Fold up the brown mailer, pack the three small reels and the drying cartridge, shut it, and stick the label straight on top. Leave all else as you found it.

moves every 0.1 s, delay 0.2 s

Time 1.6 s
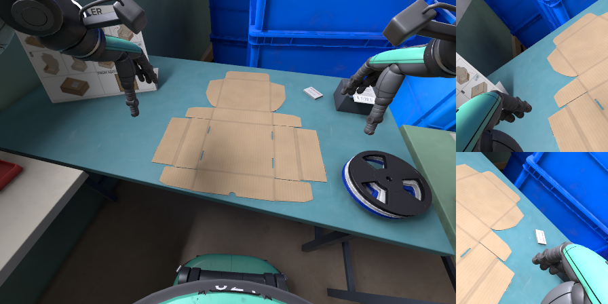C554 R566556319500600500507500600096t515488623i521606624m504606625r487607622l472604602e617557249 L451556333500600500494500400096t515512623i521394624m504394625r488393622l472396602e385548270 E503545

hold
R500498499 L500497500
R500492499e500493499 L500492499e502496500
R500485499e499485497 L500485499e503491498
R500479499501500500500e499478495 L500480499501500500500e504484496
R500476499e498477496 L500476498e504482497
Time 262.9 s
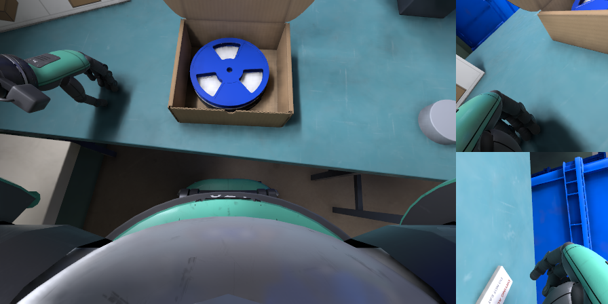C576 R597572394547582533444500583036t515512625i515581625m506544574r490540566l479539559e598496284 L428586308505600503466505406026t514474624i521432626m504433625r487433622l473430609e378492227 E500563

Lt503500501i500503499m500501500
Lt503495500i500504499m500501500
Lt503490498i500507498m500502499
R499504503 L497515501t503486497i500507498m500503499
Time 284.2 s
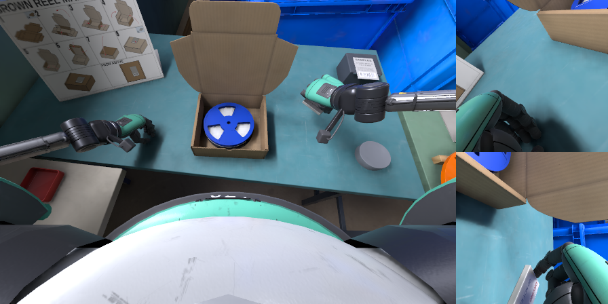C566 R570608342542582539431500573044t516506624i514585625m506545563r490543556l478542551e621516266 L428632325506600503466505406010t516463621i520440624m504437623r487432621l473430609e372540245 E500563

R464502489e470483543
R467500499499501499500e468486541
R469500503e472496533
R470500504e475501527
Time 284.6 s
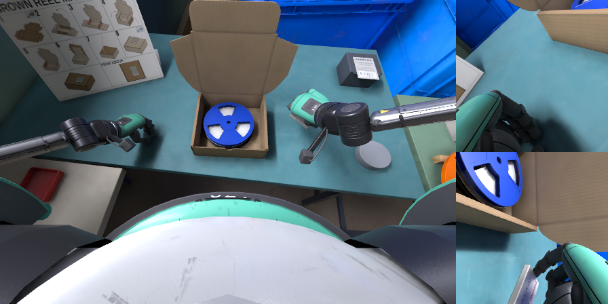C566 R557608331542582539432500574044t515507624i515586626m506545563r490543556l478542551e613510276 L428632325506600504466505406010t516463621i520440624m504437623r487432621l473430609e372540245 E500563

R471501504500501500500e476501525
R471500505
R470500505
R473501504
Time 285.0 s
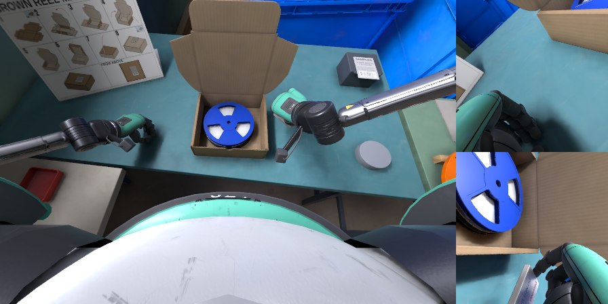C566 R544608332543582538433500575044t515507625i515586626m506545563r490543556l478542551e602509289 L428632325506600503466505406010t516463621i520440624m504437623r487432621l473430609e372540245 E500563

R483500503
hold
hold
hold
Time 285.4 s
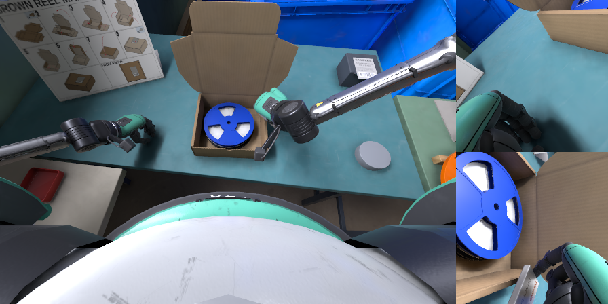C566 R534608333543582538434500575044t515507625i515586626m506545563r490543556l478542551e593510297 L428632325506600503466505406010t516463621i520440624m504437623r487432621l473430609e373540245 E500563

hold
R498500502
Re497496501
R498500502
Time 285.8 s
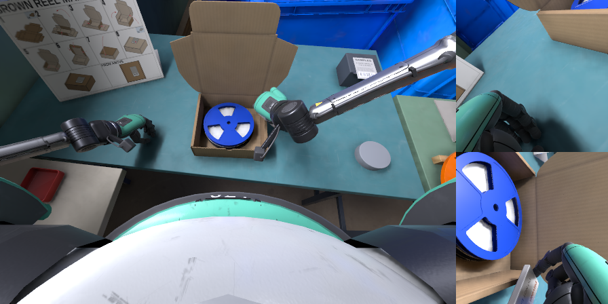C566 R533608333543582538434500575044t515507625i515586626m506545563r490543556l478542551e592510297 L428632325506600503466505406010t516463621i520440624m504437623r487432621l473430609e372540245 E500563

hold
R499499502
hold
hold
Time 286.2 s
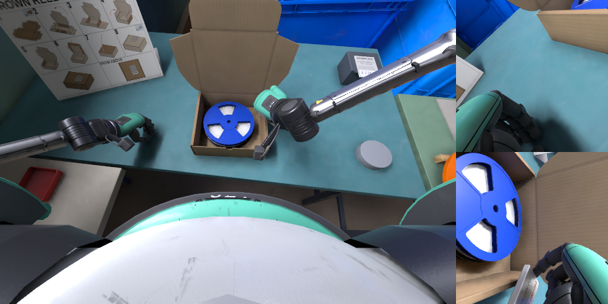C566 R533607333543582538434500575044t515507625i515586626m506545563r490543556l478542551e592508297 L428631325506600503466505406010t516463621i520440624m504437623r487432621l473430609e372539245 E500563

R499500501 L499513497
Re502501499 Le501507501
R499499502e503503498 Le500508501
Re505505497 L499513498e499509501
Re506506496 Le498509501
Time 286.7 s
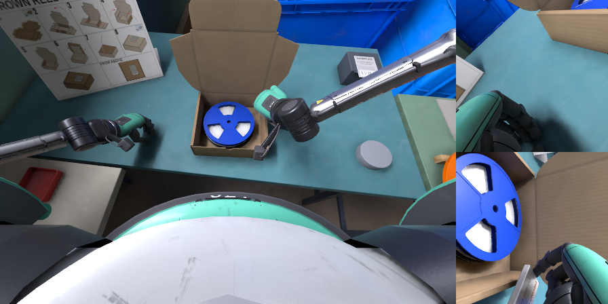C566 R533606332543582538434500575044t515507625i515586626m506545563r490543556l478542551e592508296 L428631325506600503466505406010t516463621i520439624m504437623r487432621l473430609e372539245 E500563

Re506507496 L498512498e498509501
Re507508496 Le498509501
Re506507496 Le498509502
Re506508496 L498513498e498509501
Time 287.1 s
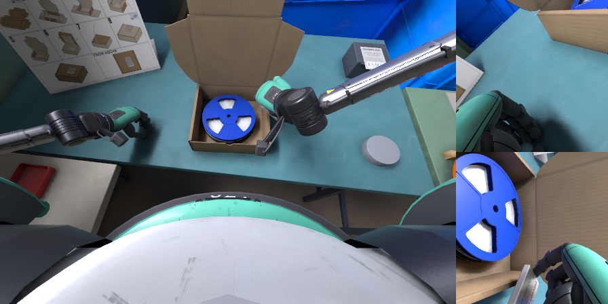C567 R533599330543582538433500575044t515507625i515586626m506545563r490543556l478542551e594504293 L428623323506600503466505406010t516463621i520439624m504437623r487432621l473430609e371533242 E500563

R499500502e506509496 Le499509502
R499500502e505508496 Le500508502
R499501502e504507497 L498514498e500507503
Re502506498 Le500507503
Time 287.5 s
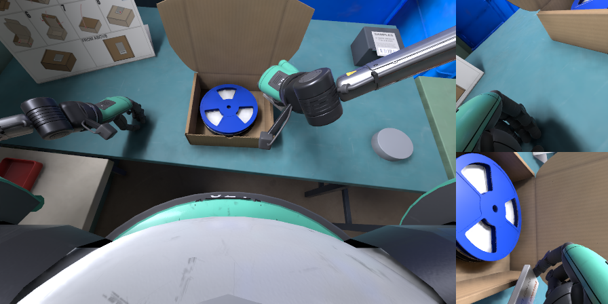C569 R533590327543582538433500575044t515507625i515586626m506545563r490543556l478542551e597498288 L428615320506600504466505406010t516463621i520439624m504437623r487432621l473430609e370525239 E500563

R499501502
hold
hold
hold
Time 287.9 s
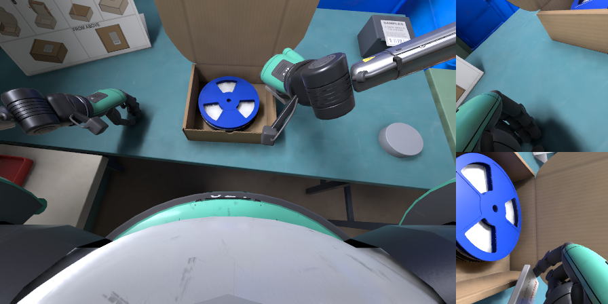C570 R533585325543582538433500575044t515507625i515586626m506545563r490543556l478542551e598496285 L428609318506600504466505406010t516463621i520439624m504436624r487432621l473430609e370520237 E500563

hold
R487501503500501500500e493509510
R475501504e483512519
R470501505e475508521
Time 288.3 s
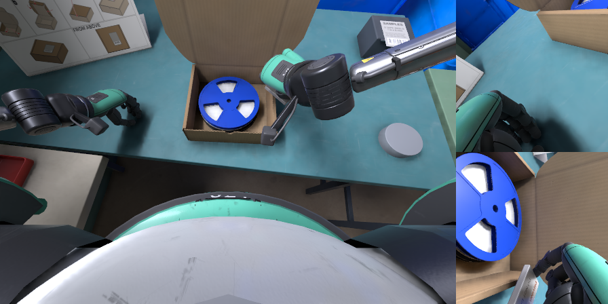C570 R533585326543582538434500575044t515507625i515586626m506545563r490543556l478542551e598496285 L428610318506600504466505406010t516463621i520439624m504436624r487432621l473430609e371520237 E500563

R471500505e480511518
R482500502e489514511
R494501502e497509504
R499500502500500500500
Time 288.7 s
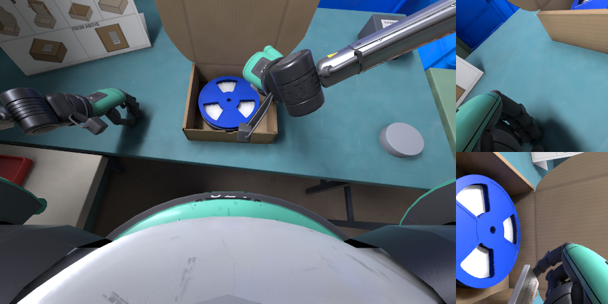C570 R523585326543582538434500575044t515507625i515586626m506545563r490543556l478542551e590500293 L428609317506600504466505406010t516463621i520439624m504436624r487432621l473430609e371520237 E500563

hold
hold
R486500504e499524507
R482500504e498532510
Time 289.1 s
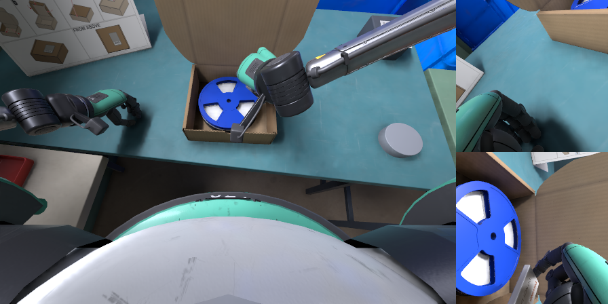C570 R520586327543582537434500576044t515507625i515586626m506545563r490543556l478542551e589502295 L428610318506600504466505406010t516463621i520439624m504436624r487432621l473430609e370520237 E500563

R490501503e499518505
hold
hold
hold
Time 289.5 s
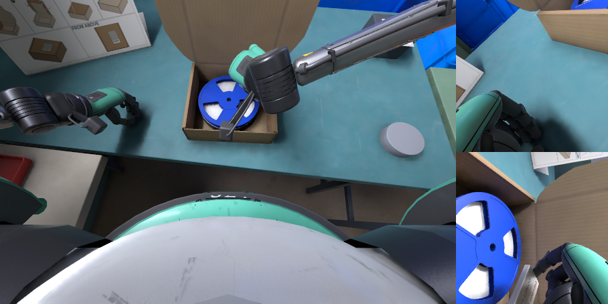C570 R516585327543582537434501576044t515507625i515586626m506545563r490543556l478542551e589510297 L428609317506600503466505406010t516463621i520439624m504436624r487432621l473430609e371519237 E500563

hold
hold
L499514498
R501501502 L501514498 B500502500
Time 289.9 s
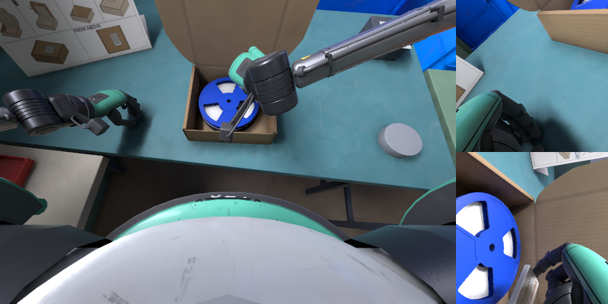C570 R516586327543582537434500576044t515507625i515586626m506545563r490543556l478542551e589511297 L428610318506600504466505406010t516463621i520439624m504436624r487432621l473430609e371520238 E500563

R504501502 L503514498 B500504500
R505500501 L505514498 B500506500
R507500501 L507514498 B500508500
R509501502 L509514498 B500510500
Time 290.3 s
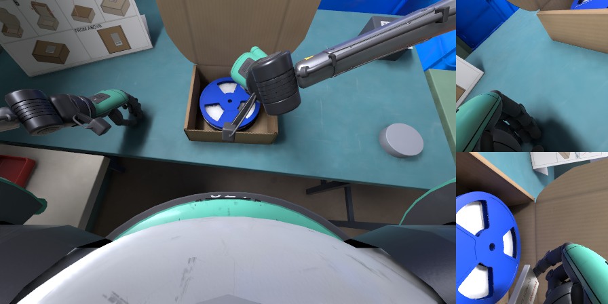C570 R517586327543582537434500575044t515507625i515586626m506545563r490543556l478542551e591511297 L429610318505600504466505406010t516463621i520439624m504436624r487432621l473430609e371521238 E500563

R510501502 L511514498 B500512500
R511501501 L512514498 B500513500
R513500501 L513514498 B500514500
R514500501 L514514498 B500515500
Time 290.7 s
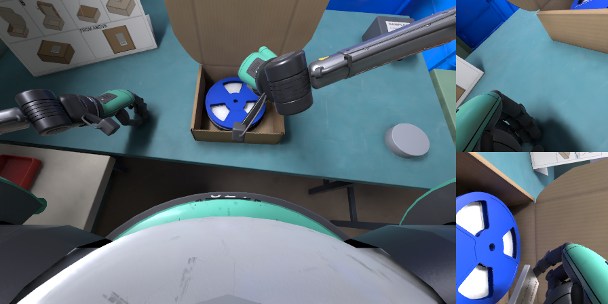C570 R521586327543582537434500575044t515507625i515586626m506545563r490543556l478542551e594510294 L433610318505600504466505406010t516463621i520439624m504436624r487432621l473430609e370524239 E500563

R515501502 L515514498 B500516500
R515501502 L515514499 B500516500
R515500501 L515514499 B500516500
R514500502e516505486 L515514498 B500516500
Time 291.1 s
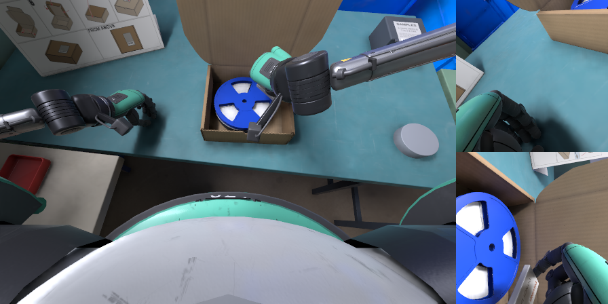C570 R529586327543582537434500576044t515507625i515586626m506545563r490543556l478542551e602510289 L441610318506600504466505406010t516463621i520439624m504436624r487432621l473430609e372530241 E500563

R514501502 L514514498 B500515500
R513501502 L513514498 B500514500
R512500502 L512514498 B500513500
R511500501 L511514498 B500512500
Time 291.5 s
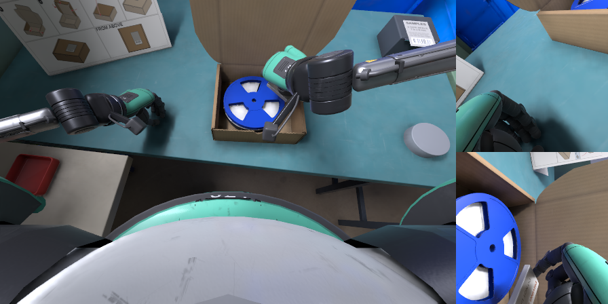C570 R534585327543582537434500575044t515507625i515586626m506545563r490543556l478542551e608511283 L447610318506600504466505406010t516463621i520439624m504436624r487432621l473430609e372536243 E500563

R509501501 L509514499 B500510500
R507501502 L507514499 B500508500
R505501502 L505514498 B500506500
R503501502
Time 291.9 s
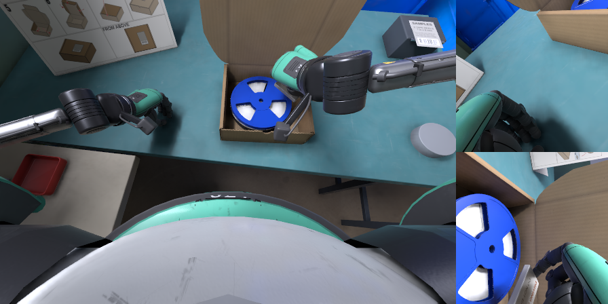C570 R540585327544582537434500576044t515507625i515586626m506545563r490543556l478542551e613512278 L452610318506600504466505406010t516463621i520439624m504436624r487432621l473430609e374541245 E500563

L500514498 B500501500
hold
hold
hold
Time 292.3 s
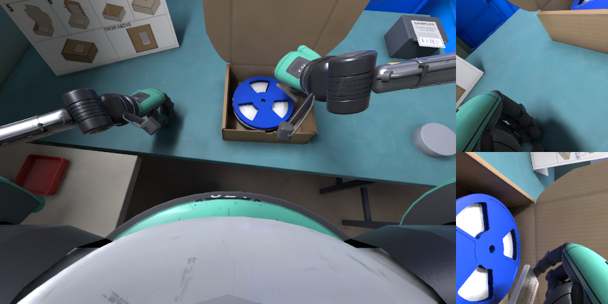C570 R541585327544582537434500576044t515507625i515586626m506545563r490543556l478542551e613512276 L453610318506600504466505406010t516463621i520439624m504436624r487432621l473430609e374543246 E500563

R495501501 L499501501500500500500
R490502501500501500500e490492513
R482501503e476483523 L500502502
R475501503e467477529 Lt500505501m500499500
R472508502e462486531 Lt500506501i500499500
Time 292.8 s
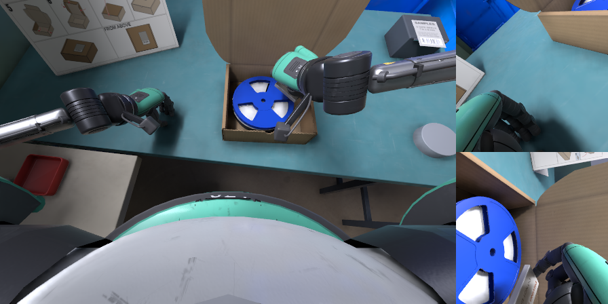C570 R540586327544582537435500576044t515507625i515586626m506545563r490543556l478542551e611511278 L453609317506600504466506406019t515468623i521435626m504434625r487432621l473430609e374542245 E500563

R473514501500501500500e467500529
R483523500 Lt499507501
R495529500 Lt499508501
R501525500 Lt498508502
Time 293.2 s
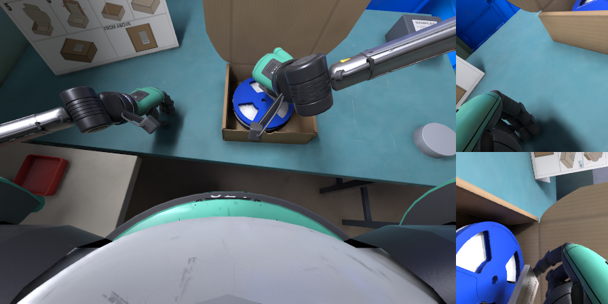C571 R528589328544582537436500577044t515507625i515586626m506545563r490543556l478542551e597505290 L453609318506600504466506406022t516470624i521433626m504433625r487432621l473430609e374542245 E500563

R500517499 Lt499509502
R500508499 Lt499509502
hold
R500501500
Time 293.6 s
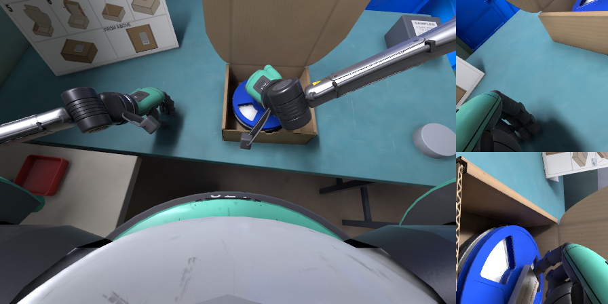C570 R526599328544582537436500577044t515507625i515586626m506545563r490543556l478542551e592512295 L453609318506600504466506406024t515471624i521433626m504433625r487432621l473430609e374542245 E500563

Lt498509501
Rt502518499i502482498
Rt501506500i501494500
Rt500499500i500501500 Lt498509501
Rt500499500i500501500
Rt500498500i500502500
Rt500498500i500502500
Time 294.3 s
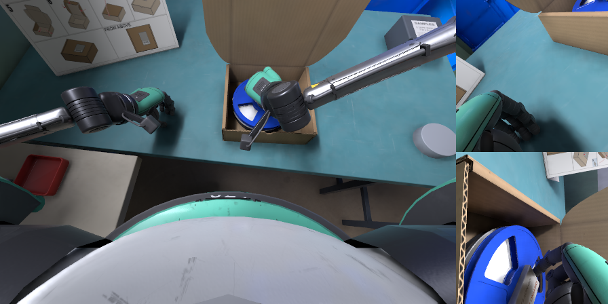C570 R526599328544582537436500577045t515506624i515586625m506545563r490543556l478542551e593512295 L453609318506600504466506406026t515474624i521433626m504433625r487432621l473430609e374542245 E500563

Rt500494500i500506500m500500502r500499501l500499501
Ri500506500m500499506r500499502
Rr500499505l501498505
Rm500500506r500499504l501499504 Lt499507501
Rm500500506r500499507l501498504 Lt499506502
Rl500499504
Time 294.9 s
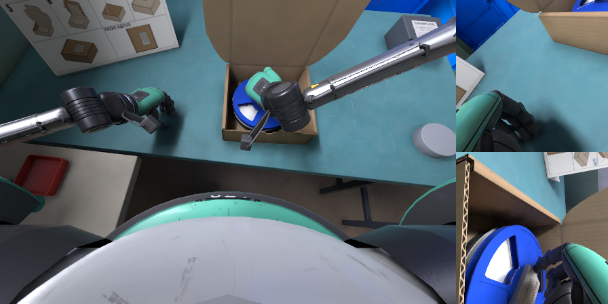C570 R526600328544582537436500577055t515499624i514594625m506544568r490542558l478540553e593512295 L453609318506600504466505406027t515475624i521433626m504433625r487432621l473430609e374542245 E500563

Rr500499505l500500504
Rm500500501r500500502
Rm500500501r500500501
hold
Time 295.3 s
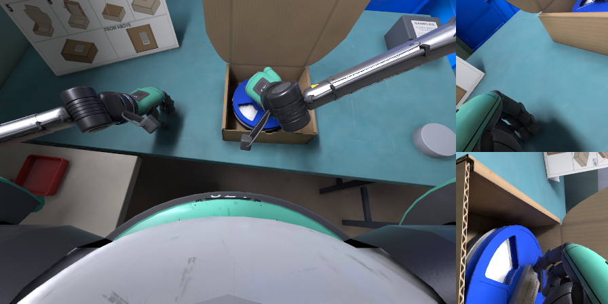C570 R526600328544582537436500577056t515499624i515594625m506544573r490541565l478539558e593512295 L453609318506600504466505406026t515474625i521433626m504433625r487432621l473430609e374542245 E500563

Lt499506500
R500499499
hold
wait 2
L499497500
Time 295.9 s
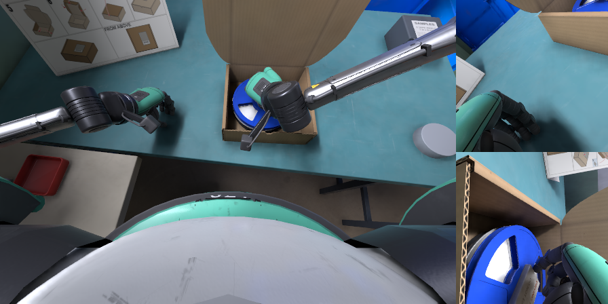C570 R526599328544582537436500577056t515499624i515594625m506544574r490540566l478539560e593512295 L453609318506600504466505406027t515474624i521433626m504433625r487432621l473430609e374542245 E500563

L500491502t499505500
L501486509t499500500
L501486514t501495499
L501491511
hold
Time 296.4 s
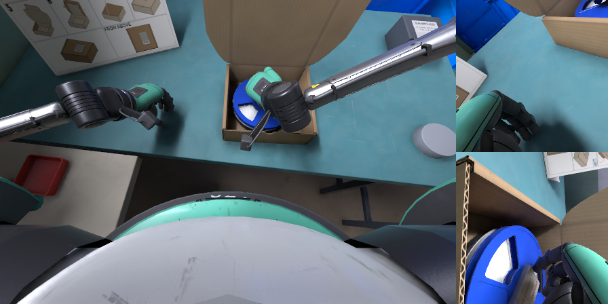C570 R526599328544582537436500577056t515499624i515594625m506544574r490540566l478539560e593512295 L453606319506600503466505406031t514479625i521433626m504433625r487432621l473430609e374542246 E500563

hold
Lt500499500
hold
R500497500 L500496500
R500491500e498488498 L500491500e501494498
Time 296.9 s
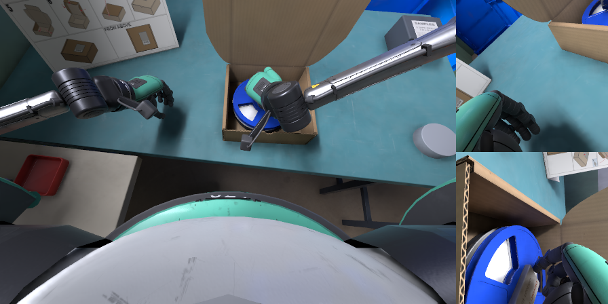C570 R526599328544582537436500577056t515499624i515594625m506544574r490540566l478539560e593512295 L454603322506600504466505406026t515474624i521433626m504433625r487432621l473430609e375543247 E500563

R500485500e497480496 L500485500e502490496
R500479499e496474495 L499480499e502486495
R500478498e497473495 L500478498500500500500e502485495
R500472500501500500500e498469493 L500473500e502482496
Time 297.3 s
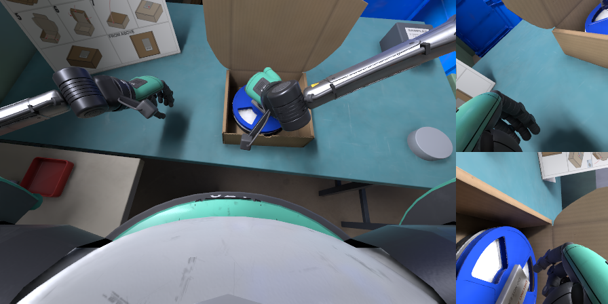C570 R526599329544582537436500577056t515499624i515594625m506544574r490540566l478539560e592511295 L454603323506600504466506406026t515474624i521433626m504433625r487432621l473430609e375544247 E500563

R501470501e498468493 L500474501e502481496
R501470500501500500500e499470493 L500477500e502482496
R500471500502500500500e500472494 L500478500e502483497
R500473500502500500500e499475495 L500480500e502484497
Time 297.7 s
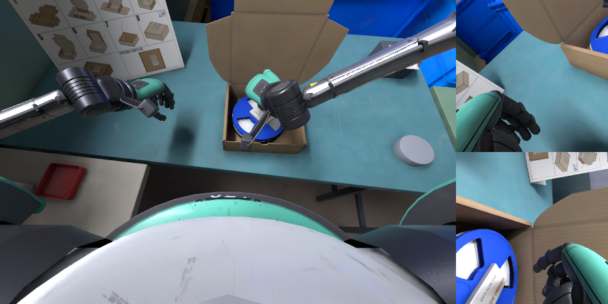C567 R527597333544581538436499577056t515499624i515594625m506544574r490540566l478539560e591509296 L454602327506600504466506406026t515474624i521433626m504433625r487432621l473430609e376548250 E500563

R500474500502500500500e500476495 L500481500e502484497
R500473500e500475495 L501479500e502483497
R500472499501500500500e500474495 L500478500e502482498
R500474500502500500500e500476496 L500480500e502482498
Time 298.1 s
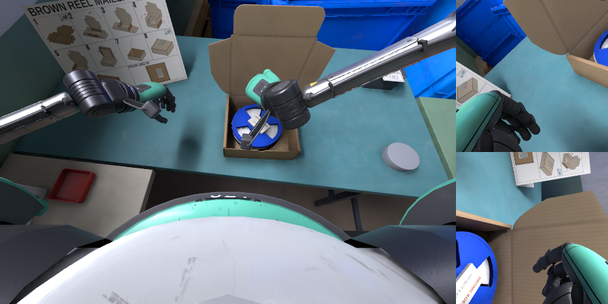C566 R527595336544580540436497577056t515499624i515594625m506544574r490540566l478539560e591508296 L454603330506600504466506406026t515474624i521433626m504433625r487432621l473430609e376550251 E500563

R500476500e499477496 L500482499e502483498
R500477500501500500500e500478497 L500482500e502483498
R500475499501500500500e500477497 L500480500e502483498
R500474500e500475496 L500478500e502482498
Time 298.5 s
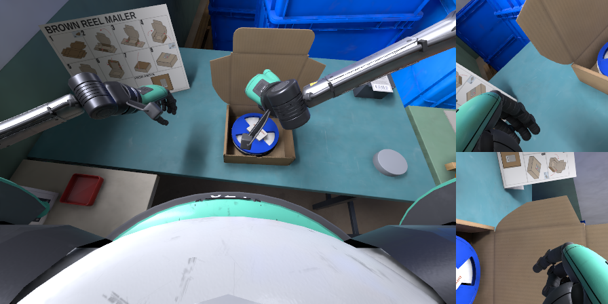C565 R527593338544579542436495577056t515499624i515594625m506544574r490540566l478539560e591507296 L454604332506600504466506406026t515474624i521433626m504433625r487432621l473430609e377552253 E500563

R500477500501500500500e500477497 L500481500e502483498
R500478500e500479498 L500482500e502483498
R500477499e500478498 L500480500e502483498
R500478500e500478499 L500480500e502483498
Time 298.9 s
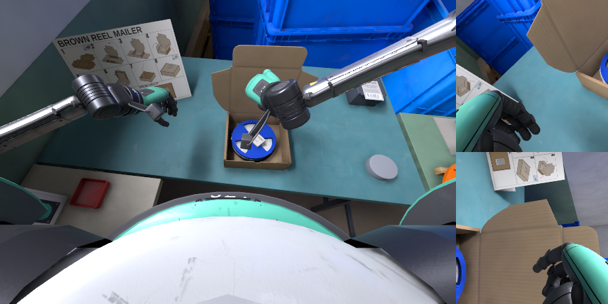C564 R527592339544579543436494576056t515499624i515594625m506544574r490540566l478539560e591506296 L454605334506600504466505406026t515474624i521433626m504433625r487432621l473430609e378554253 E500563

R500483500e498481501 L501485499e502484498
R500488500e498486502 L500490500e502488498
Re499493501 L500495500e502496498
hold
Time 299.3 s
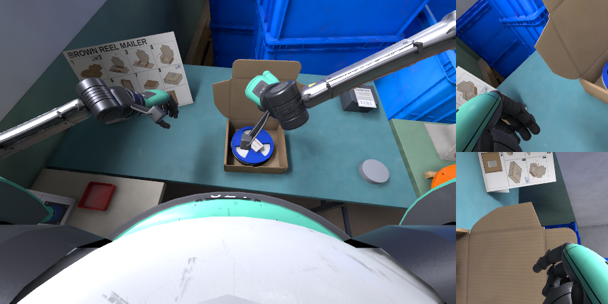C563 R527592340544579543436494576056t515499624i515594625m506544574r490540566l478539560e591505297 L454606334506600504466505406026t515474624i521433626m504433625r487432621l473430609e379555253 E500563

R500500500
R500498500501500500500
hold
hold
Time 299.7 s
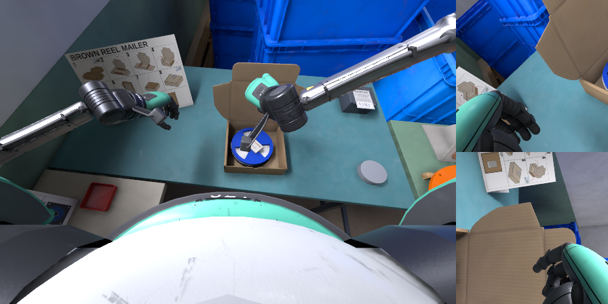C563 R527594340544579543436494576056t515499624i515594625m506544574r490540566l478539560e591506297 L454608334506600504466505406026t515474624i521433626m504433625r487432621l473430609e379557253 E500563

B499496499
B497486495
B494474491
B492466489
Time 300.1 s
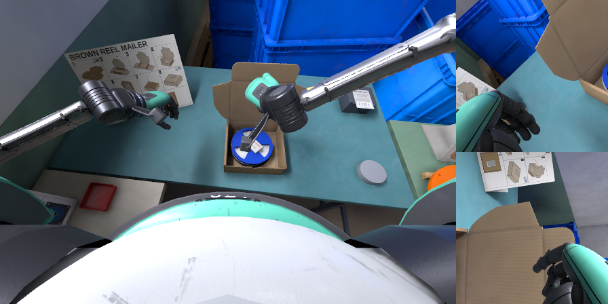C563 R527594340544578543436494576056t515499624i515594625m506544574r490540566l478539560e591506297 L454608334506600504466506406026t515474624i521433626m504433625r487432621l473430609e380556252 E500563

B492463488
B493465488
B494473490
B496485495
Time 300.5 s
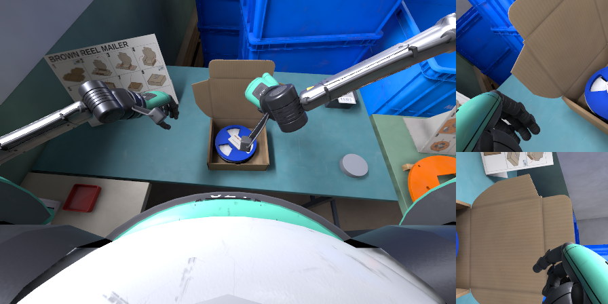C563 R526594340544579544436493576056t515499624i515594625m506544574r490540566l478539560e587506298 L453607335505600504466505406026t515474624i521433626m504433625r487432621l473430609e376556253 E500563

hold
hold
hold
hold
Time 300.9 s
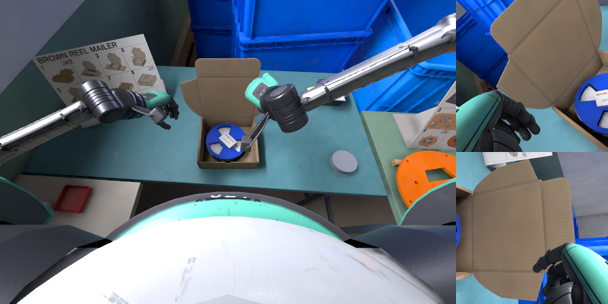C563 R527594340544579544436493576056t515499624i515594625m506544574r490540566l478539560e590506297 L454607335505600504466506406026t515474624i521433626m504433625r487432621l473430609e379556253 E500563

hold
hold
hold
hold
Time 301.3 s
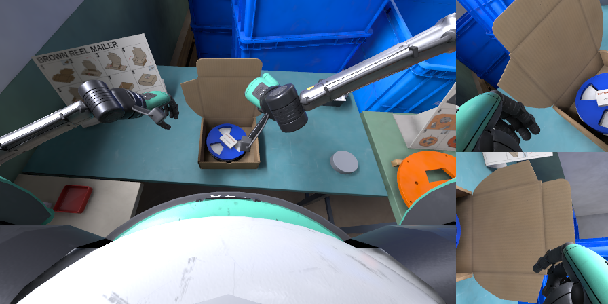C563 R527594340544579544436493576056t515499624i515594625m506544574r490540566l478539560e590506297 L454607334506600504466505406026t515474624i521433626m504433625r487432621l473430609e379556253 E500563

hold
hold
R519514496497503507500t500505500i500495500e518505490 L486515496502500500500t500499500i500503499r500502500l500502500
R536527492494506514500t500511500i500489500e535511479 L471530492503500500500t501493499i500505499m500502500
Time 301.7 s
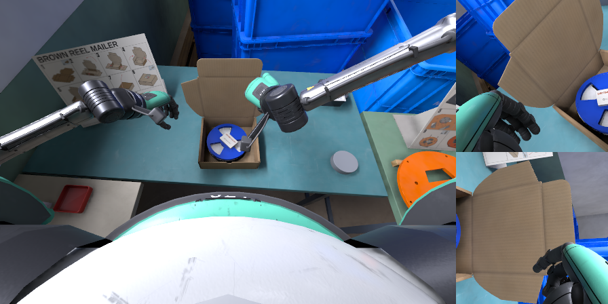C563 R527593340544578544436494576056t515499624i515594625m506544574r490540566l478539560e591506297 L454607334506600504466506406026t515474624i521433626m504433625r487432621l473430609e380556253 E500563

R543533489493508517500t500512500i500488500e542514472 L465537490504500500500t500498500i500502500m499500500
R542532489493508517500t500511500i500488500e537512470 L464536490504500501500t500493498i500504499m500502499
R541533490492507516500t500510500i500488500e530508471 L463537490504500501500t499502500i500498500m500501500
R541533491492507516500t500510500i500488500e524505473 L466534491504500500500
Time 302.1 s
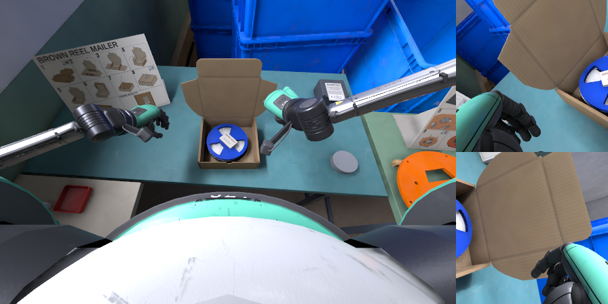C563 R540605336531589534445488582040t515509624i515583625m506544574r490540566l478539560e602510290 L442620332506599508466510406020t515470624i521436625m504434625r487434621l473432609e375550247 E500563

R541533491493508517500t500509500i500488500e525510470 L479521494m500500501
R541534490493508517500t500509500i500494500e526516467 L493508498t500502501
R542534490492508516500e524522465
R540531491493507515500t501509498i502488497m500500499r500500499l501500499e519522468
